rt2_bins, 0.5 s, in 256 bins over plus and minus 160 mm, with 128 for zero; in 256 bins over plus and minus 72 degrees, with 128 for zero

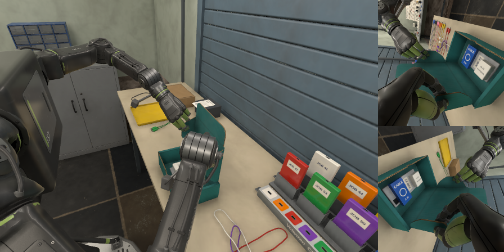R 490 -136 173, 61 2 -79, -3 100 0, 0, tips 15 38 123, 21 50 125, 6 52 123, -10 42 56, -22 41 51. L 495 68 174, 61 -8 -79, 13 99 0, 0, tips 17 -40 123, 22 -53 124, 8 -52 123, -10 -41 57, -22 -41 52. Base. Camera 235 -510 592, 36 76 -55, 91 -42 2

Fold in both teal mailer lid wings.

0 138 149 128 127 133 97 255 128 131 127 128 126 127 128 128 129 127 129 128 128 129 128 136 107 128 129 133 159 255 128 128 128 128 130 127 128 125 130 128 127 127 128 127 127 128 128 128
